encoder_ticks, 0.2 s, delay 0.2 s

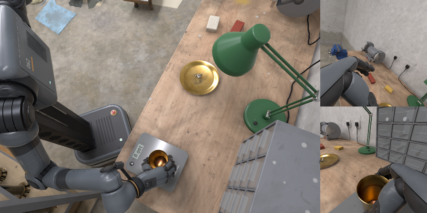R joints -21 24 38 127 65 -76 17, 408 -447 80, 23 54 -81, 94 -34 4, 67, tips 16 4 124, 27 87 125, 6 87 125, -16 82 121. L joints 61 70 -25 118 -116 70 -73, 560 64 398, 37 -73 -58, -88 -47 2, 96, tips 17 13 122, 29 -106 124, 6 -107 125, -18 -107 121. Torso joints 685. Camera 446 -540 842, 5 36 -93, 94 -32 -8
1807,2316,2485,3494,2792,1181,2237,67,16,4,124,27,87,125,6,87,125,-16,82,121,2747,2843,1759,3388,728,2850,1221,96,17,13,122,29,-106,124,6,-107,125,-18,-107,121,685

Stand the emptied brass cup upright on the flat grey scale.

1813,2343,2527,3493,2829,1152,2247,96,17,-13,122,29,106,123,6,107,124,-18,104,121,2747,2843,1759,3389,728,2850,1222,96,17,13,122,29,-106,124,6,-107,125,-18,-107,121,685
